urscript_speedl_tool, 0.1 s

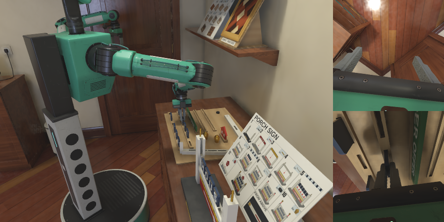R 68 647 1191, 2 97 -24, 99 0 12, 7. L -378 272 1685, 0 100 0, -67 0 74, 110. Base. Camera 705, -2 44 90, 100 5 0

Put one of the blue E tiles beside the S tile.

speedl(in_tool([-0.018, -0.003, -0.081, 0.00, 0.00, 0.00]), a=5) # right
rq_move(255) # right
speedl(in_tool([0.000, 0.000, 0.000, 0.00, 0.00, 0.00]), a=5) # left
rq_move(0) # left
set_base([0.000, 0.000, 0.00])
